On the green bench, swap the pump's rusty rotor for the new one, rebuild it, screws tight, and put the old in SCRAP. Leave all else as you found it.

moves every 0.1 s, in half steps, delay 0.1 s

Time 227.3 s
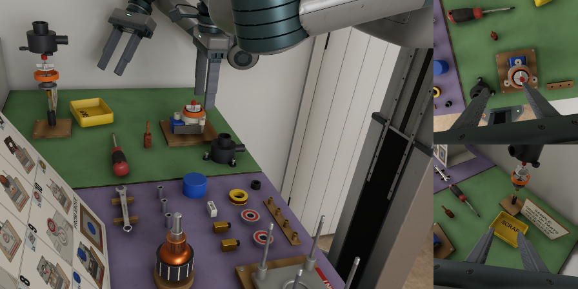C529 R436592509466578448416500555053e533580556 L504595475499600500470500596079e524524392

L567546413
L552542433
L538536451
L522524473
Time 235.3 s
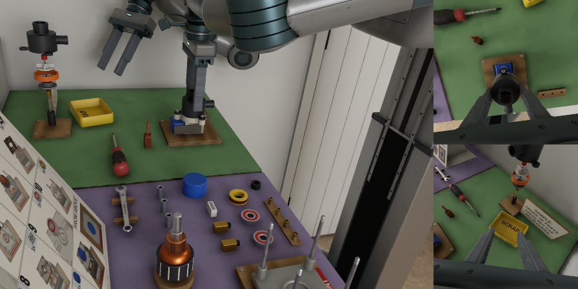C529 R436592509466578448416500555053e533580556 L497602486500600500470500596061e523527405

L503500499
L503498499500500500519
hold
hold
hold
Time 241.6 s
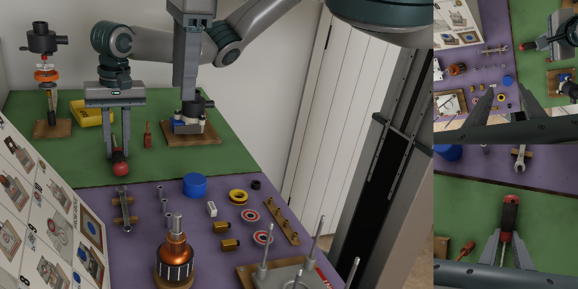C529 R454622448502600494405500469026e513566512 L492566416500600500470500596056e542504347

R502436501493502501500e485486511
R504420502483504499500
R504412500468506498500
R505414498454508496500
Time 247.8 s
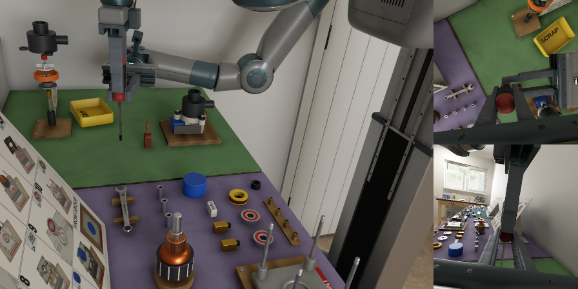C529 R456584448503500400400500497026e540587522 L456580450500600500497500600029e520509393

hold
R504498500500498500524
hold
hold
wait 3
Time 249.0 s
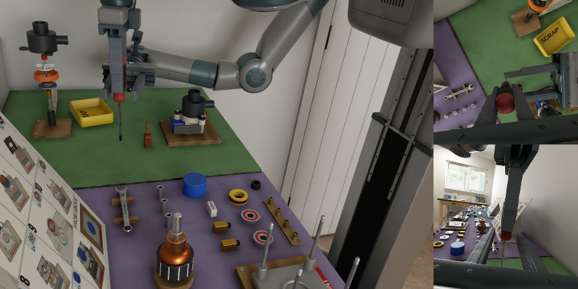C529 R456584451504500400400500496050e539587524 L456580450500600500497500600029e520509393

R498496571
R501496550
R501498529
hold
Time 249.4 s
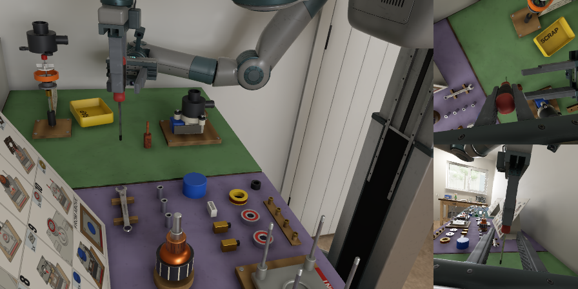C529 R456584462503500400400500497050e539587531 L456580450500600500497500600029e520509393

hold
hold
hold
L517486507500478500500e497490501
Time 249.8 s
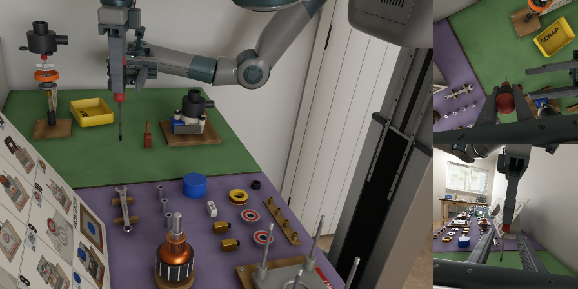C529 R456584464504500400400500496050e539587532 L456580450500600500497500600029e520509393

L531472515500454500500
L553450529500436500500
L573436539500428500500
L593434552500428500500
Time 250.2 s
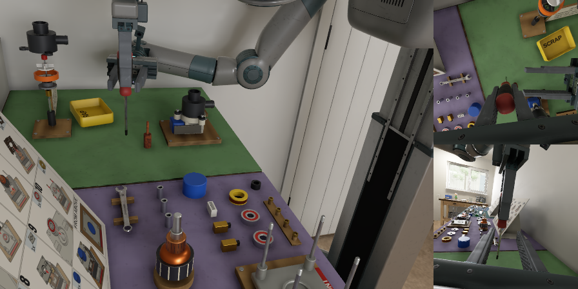C529 R455584464504500400400500496050e539587532 L461576452500600500474500597029e520507392

L606440562501426498500
L617456568501426498500e502498496
L624468572501426498500e500506504
L628480573501426498500e499512513
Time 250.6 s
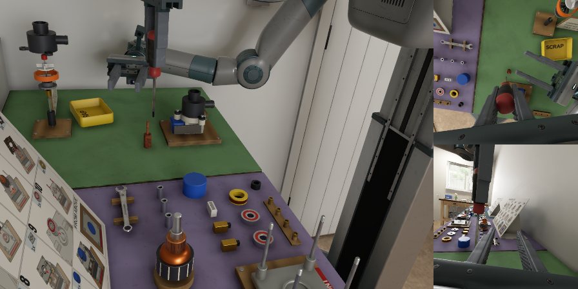C529 R456584464504500400400500496050e539587532 L476568462500600500439500579029e521505389

L628486573501426498500e498518521
L620494570501426498500e496518524
L608502563501426498500
L580516547501426498500
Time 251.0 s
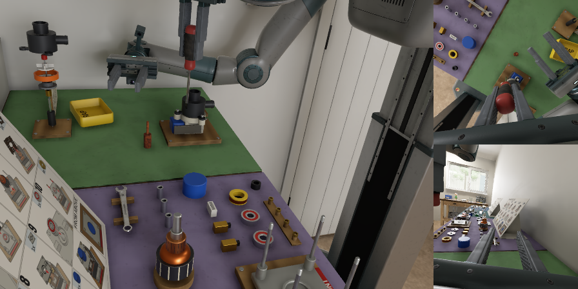C529 R456584464504500400400500496050e539587532 L495566473500600500413500549029e520507392

L551522528500430500500
L527520513500448500500
hold
L506504500
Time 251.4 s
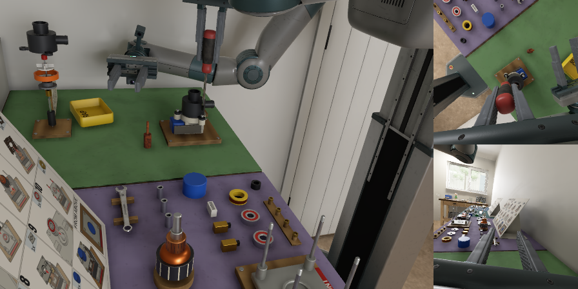C529 R455584464504500400400500496050e539587532 L503569478500600500401500517029e520511395

hold
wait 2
L503504499
L503508499
L503514499
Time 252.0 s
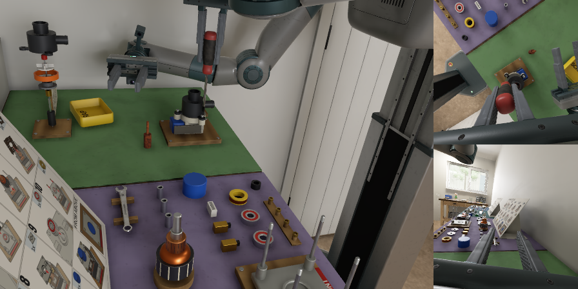C529 R455584464504500400400500496050e539587532 L504570478500600500401500514029e520512396

L503516497
L503516497
L503516497502506501500e502502496
L503510497502546501500e496470494
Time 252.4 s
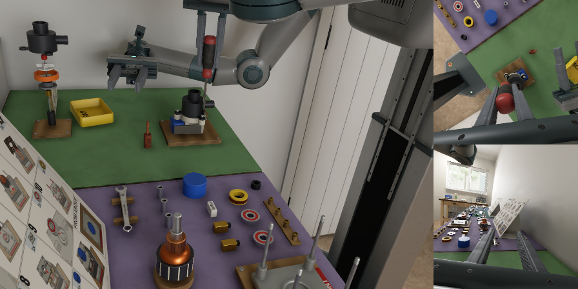C529 R455584464504500400400500496050e539587532 L504572478500600500401500514029e521514396

L503510497501592498500e494458493
L503510497501632498500e495460491
L502508496501650498500
L502508496500658500500
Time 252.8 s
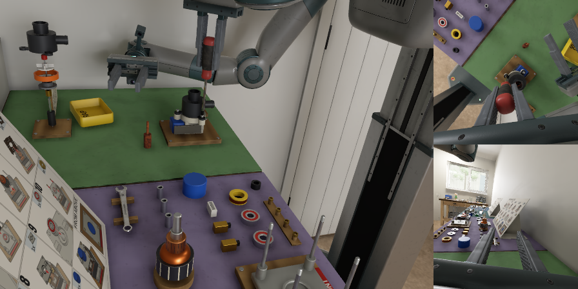C529 R456584463504500400400500496050e539587531 L503573477500600500412500548029e520508394

L502508496500658500500
L502508496500660500500
L502508496500660500500
L502508496500658500500
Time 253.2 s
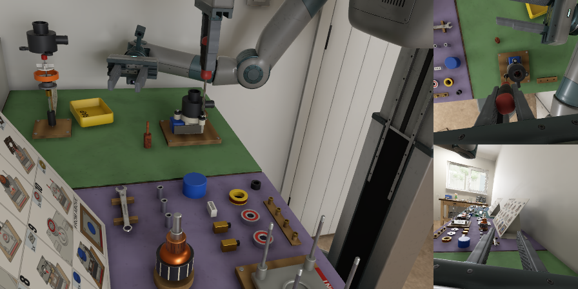C529 R456584464504500400400500496050e539587532 L503573477500600500477500597029e520505394

L501508498498656499500
L501508498498656499500
L500508500498656499500
L500508500498658499500
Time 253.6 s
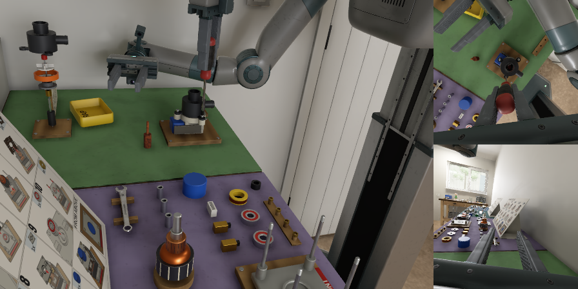C529 R456584464504500400400500496050e539587532 L503573477500600500558500582029e519503394

L502508501500658500500
L502508501500660500500
L502508501500660500500
L504508502500660500500
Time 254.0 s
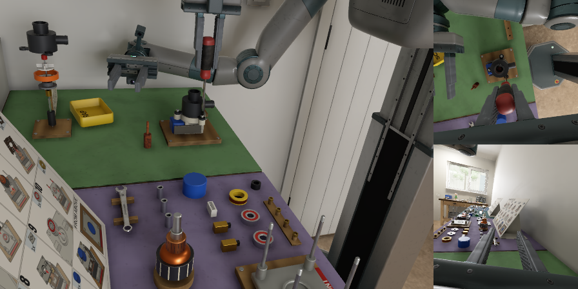C529 R456584464504500400400500496050e539587532 L502573478500600500599500511029e519502394

L504508502500660500500
L506508500500660500500
L506508500500660500500e498490504
L506508500500660500500e498488504
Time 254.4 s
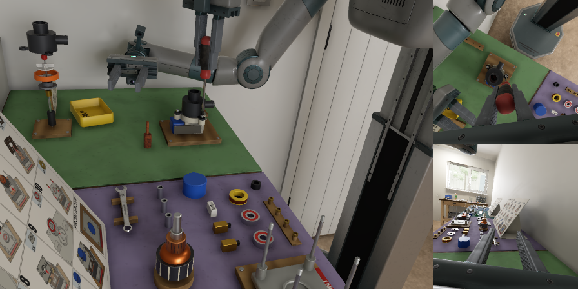C529 R456584464504500400400500496050e539587531 L502573478500600500574500433029e519500395

L507508499500660500500
L507508499500660500500
L507508499500660500500
L505508498500660500500
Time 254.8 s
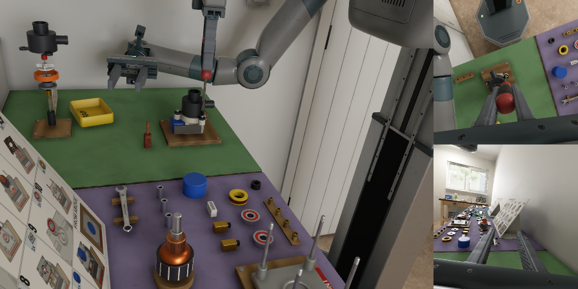C529 R456584464504500400400500496050e539587531 L503573478500600500498500400029e519498396

L505508498500660500500
L505508498500658500500e500498500
L505508498500630500500e500498500
L503508497501584498500e500500500
